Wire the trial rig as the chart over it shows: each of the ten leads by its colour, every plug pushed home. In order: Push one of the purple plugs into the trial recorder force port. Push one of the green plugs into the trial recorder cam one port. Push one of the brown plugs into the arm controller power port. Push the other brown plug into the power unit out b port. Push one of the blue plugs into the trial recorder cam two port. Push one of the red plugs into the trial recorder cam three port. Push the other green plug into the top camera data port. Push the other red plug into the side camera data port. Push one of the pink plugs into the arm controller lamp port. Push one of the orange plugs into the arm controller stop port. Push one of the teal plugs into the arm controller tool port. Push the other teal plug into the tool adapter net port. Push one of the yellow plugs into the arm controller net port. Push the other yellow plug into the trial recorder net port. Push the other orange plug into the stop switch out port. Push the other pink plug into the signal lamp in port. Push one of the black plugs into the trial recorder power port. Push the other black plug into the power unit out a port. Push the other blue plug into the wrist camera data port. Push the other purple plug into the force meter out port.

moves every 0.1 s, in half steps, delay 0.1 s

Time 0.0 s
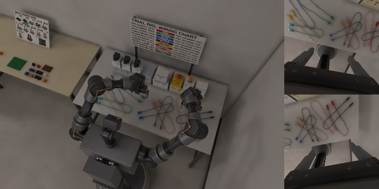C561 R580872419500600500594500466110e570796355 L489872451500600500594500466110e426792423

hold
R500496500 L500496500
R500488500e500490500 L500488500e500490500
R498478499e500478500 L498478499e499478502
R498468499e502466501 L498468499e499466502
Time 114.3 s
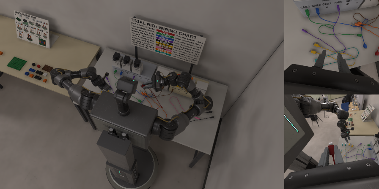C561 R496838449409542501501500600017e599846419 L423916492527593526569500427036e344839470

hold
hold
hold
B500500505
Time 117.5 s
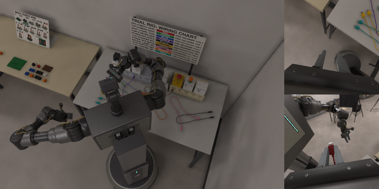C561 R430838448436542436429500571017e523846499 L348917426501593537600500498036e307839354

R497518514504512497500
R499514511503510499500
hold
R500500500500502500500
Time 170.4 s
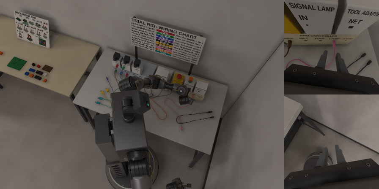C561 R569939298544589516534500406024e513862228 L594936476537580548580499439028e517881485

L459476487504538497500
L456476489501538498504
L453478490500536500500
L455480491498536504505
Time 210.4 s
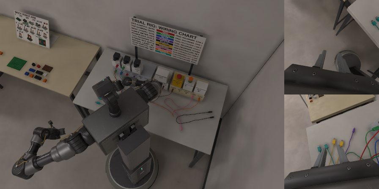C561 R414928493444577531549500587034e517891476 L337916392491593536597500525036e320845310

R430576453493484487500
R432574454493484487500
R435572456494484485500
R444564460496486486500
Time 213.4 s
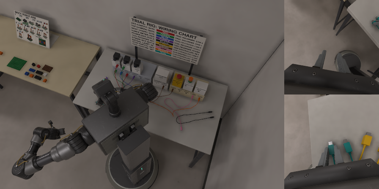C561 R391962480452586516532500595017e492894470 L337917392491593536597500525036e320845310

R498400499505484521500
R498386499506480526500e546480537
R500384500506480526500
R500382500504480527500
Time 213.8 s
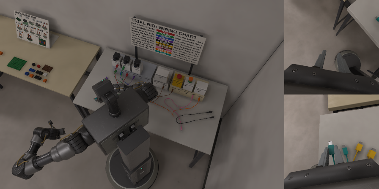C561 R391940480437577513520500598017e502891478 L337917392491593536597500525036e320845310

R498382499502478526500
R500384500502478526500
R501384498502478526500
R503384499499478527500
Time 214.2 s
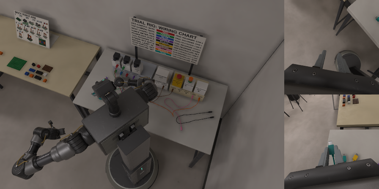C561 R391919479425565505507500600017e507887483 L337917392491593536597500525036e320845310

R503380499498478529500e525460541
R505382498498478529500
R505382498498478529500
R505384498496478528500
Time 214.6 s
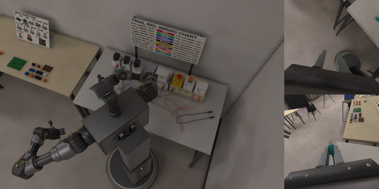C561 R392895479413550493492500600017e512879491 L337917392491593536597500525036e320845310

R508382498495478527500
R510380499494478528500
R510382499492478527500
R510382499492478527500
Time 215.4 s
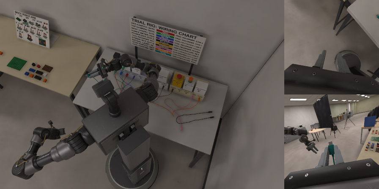C561 R396846478408512462461500592017e516865502 L337917392491593536597500525036e320845310

R518382501486476526500
R518382501486476526500
R518382501484476525500
R520382502482478524500
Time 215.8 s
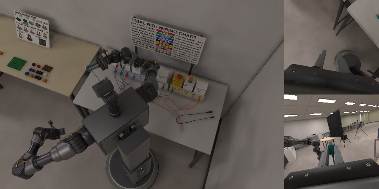C561 R400819479417489445445500584017e510860505 L337917392491593536597500525036e320845310

R521382503481478526500
R523384504479476525500
R523388504479476523500
R519410503483480518500
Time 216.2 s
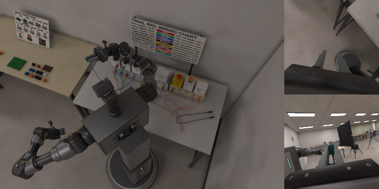C561 R404798479429470437434500575017e503858507 L337917392491593536597500525036e320845310

R512440502489488512500
R508466502493494508500
hold
hold
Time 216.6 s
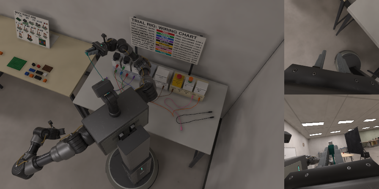C561 R407784480439458433426500568017e496857507 L337917392491593536597500525036e320845310

hold
R498500499
hold
hold
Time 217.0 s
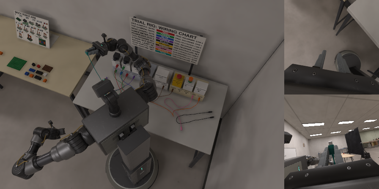C561 R407784480439458433426500568017e496857507 L337917392491593536597500525036e320845310

R499500497
R499500497
hold
hold
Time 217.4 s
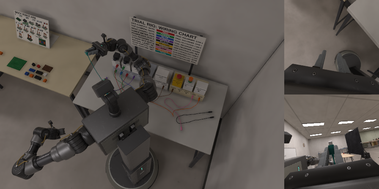C561 R407784479439458433426500568017e496857507 L337917392491593536597500525036e320845310

hold
R500500500
hold
hold
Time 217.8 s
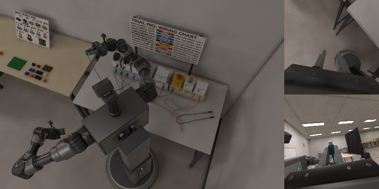C561 R407784479439458433426500568017e496857507 L337917392491593536597500525036e320845310

hold
hold
hold
hold
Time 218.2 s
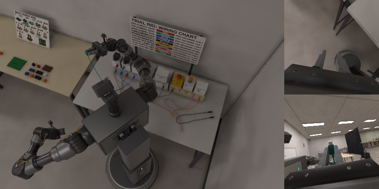C561 R407784480439458433426500568017e496857507 L337917392491593536597500525036e320845310

hold
hold
R500458500
R500418500
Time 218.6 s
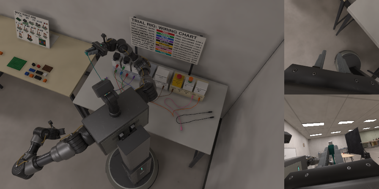C561 R407782480439457433426500568017e495856507 L337917392491593536597500525036e320845310

R501394498
R500394500
R500396500
R500398500
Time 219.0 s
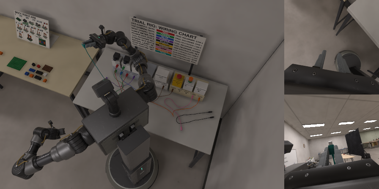C561 R406760480439458433426499567017e487841512 L337917392491593536597500525036e320845310

R502396501
R503402499
R501436498
hold
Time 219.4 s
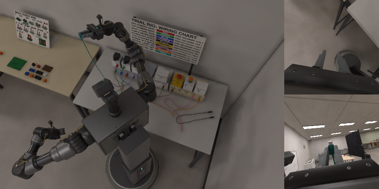C561 R407742479439458433426499567017e482826515 L337917392491593536597500525036e320845310

R499498502498500499500
hold
hold
hold
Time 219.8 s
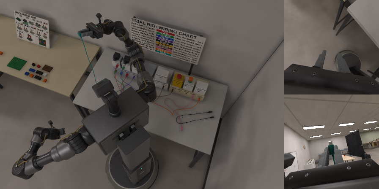C561 R406742480439458433426500567017e482826515 L337917392491593536597500525036e320845310

hold
hold
hold
hold
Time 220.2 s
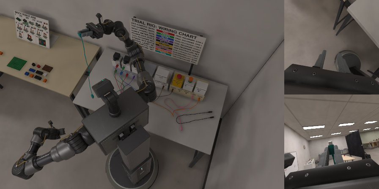C561 R406742479439458433426500567017e482826515 L337917392491593536597500525036e320845310

hold
hold
hold
hold
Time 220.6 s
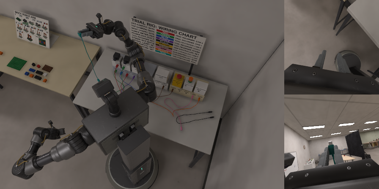C561 R406742480439458433426500567017e482826515 L337917392491593536597500525036e320845310

hold
hold
hold
hold
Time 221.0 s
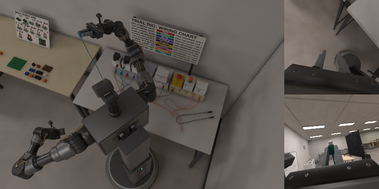C561 R406742480439458433426500567017e482826515 L337917392491593536597500525036e320845310

hold
hold
hold
hold
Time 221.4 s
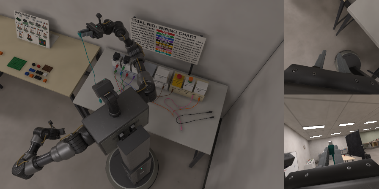C561 R406742480439458433426500567017e482826515 L337917392491593536597500525036e320845310

hold
hold
hold
hold
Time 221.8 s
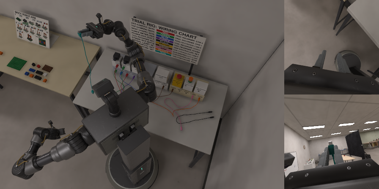C561 R406742480439458433426500567017e482826515 L337917392491593536597500525036e320845310

hold
hold
hold
hold
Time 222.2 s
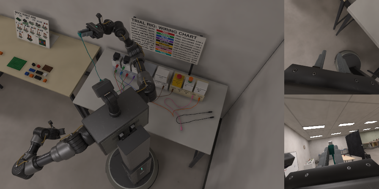C561 R406742480439458433426500567017e482826515 L337917392491593536597500525036e320845310

hold
hold
hold
hold
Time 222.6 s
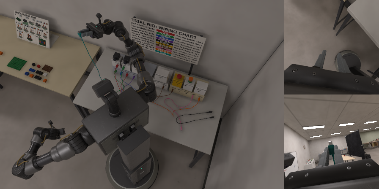C561 R406742480439458433426500567017e482826515 L337917392491593536597500525036e320845310

hold
hold
hold
hold
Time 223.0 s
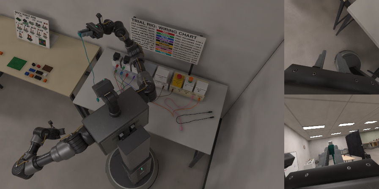C561 R406742480439458433426500567017e482826515 L337917392491593536597500525036e320845310

hold
hold
hold
hold
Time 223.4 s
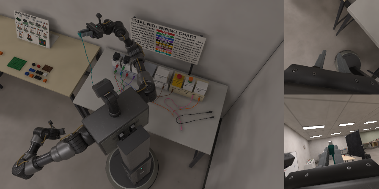C561 R406742480439458433426500567017e482826515 L337917392491593536597500525036e320845310

hold
hold
hold
hold
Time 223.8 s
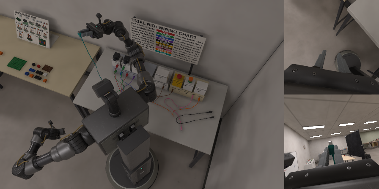C561 R406742480439458433426500567017e482826515 L337917392491593536597500525036e320845310

hold
hold
hold
hold
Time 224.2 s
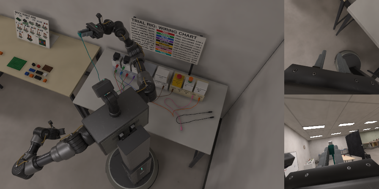C561 R406742480439458433426500567017e482826515 L337917392491593536597500525036e320845310

hold
hold
hold
hold
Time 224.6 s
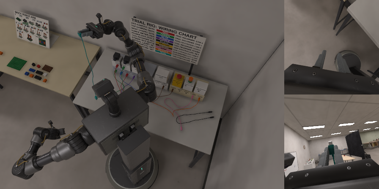C561 R406742480439458433426500567017e482826515 L337917392491593536597500525036e320845310

hold
hold
hold
hold
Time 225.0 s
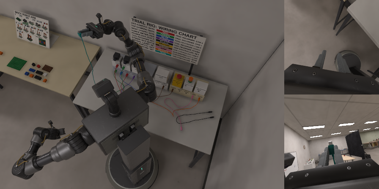C561 R406742480439458433426500567017e482826515 L337917392491593536597500525036e320845310

hold
hold
hold
hold
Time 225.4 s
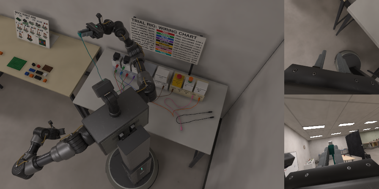C561 R406742480439458433426500567017e482826515 L337917392491593536597500525036e320845310

hold
hold
hold
hold
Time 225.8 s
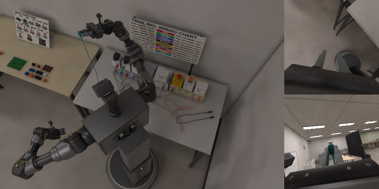C561 R406742480439458433426500567017e482826515 L337917392491593536597500525036e320845310

hold
hold
hold
hold
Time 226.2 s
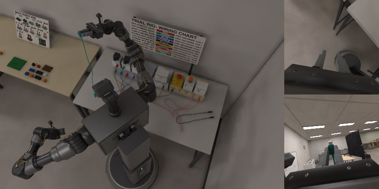C561 R406742480439458433426500567017e482826515 L337917392491593536597500525036e320845310

hold
hold
hold
hold
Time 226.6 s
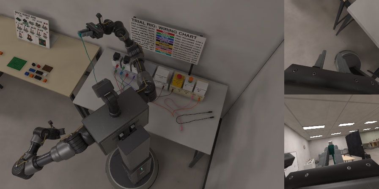C561 R406742480439458433426500567017e482826515 L337917392491593536597500525036e320845310

hold
hold
hold
hold
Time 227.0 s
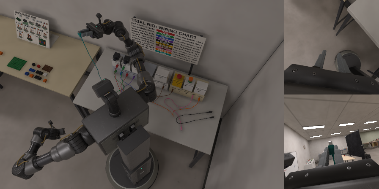C561 R406742480439458433426500567017e482826515 L337917392491593536597500525036e320845310

hold
hold
hold
hold
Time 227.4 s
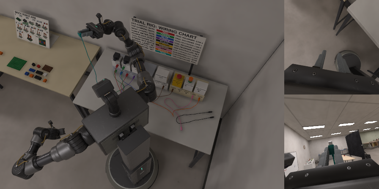C561 R406742480439458433426500567017e482826515 L337917392491593536597500525036e320845310

hold
hold
hold
hold
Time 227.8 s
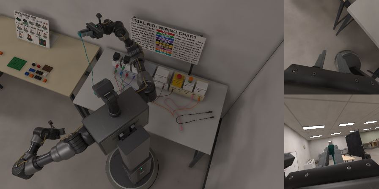C561 R406742480439458433426500567017e482826515 L337917392491593536597500525036e320845310

hold
hold
hold
hold
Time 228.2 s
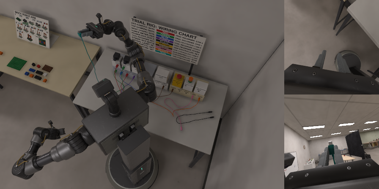C561 R406742480439458433426500567017e482826515 L337917392491593536597500525036e320845310

hold
hold
hold
hold
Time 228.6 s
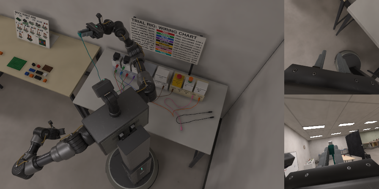C561 R406742480439458433426500567017e482826515 L337917392491593536597500525036e320845310

hold
hold
hold
hold
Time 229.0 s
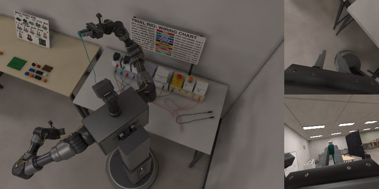C561 R406742480439458433426500567017e482826515 L337917392491593536597500525036e320845310

hold
hold
hold
hold
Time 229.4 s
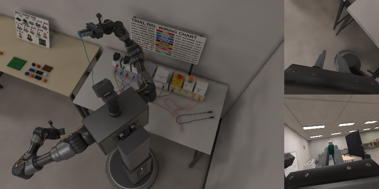C561 R406742480439458433426500567017e482826515 L337917392491593536597500525036e320845310

hold
hold
hold
hold
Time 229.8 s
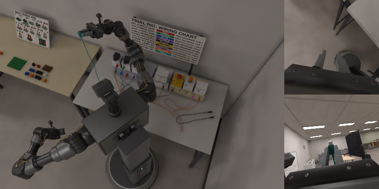C561 R406742480439458433426500567017e482826515 L337917392491593536597500525036e320845310

hold
hold
hold
hold
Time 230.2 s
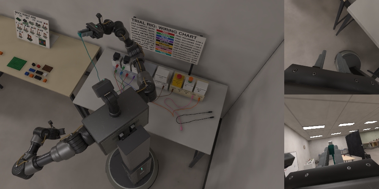C561 R406742480439458433426500567017e482826515 L337917392491593536597500525036e320845310

hold
hold
hold
hold
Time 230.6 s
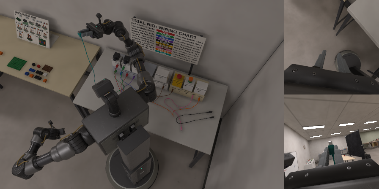C561 R406742480439458433426500567017e482826515 L337917392491593536597500525036e320845310

hold
hold
hold
hold
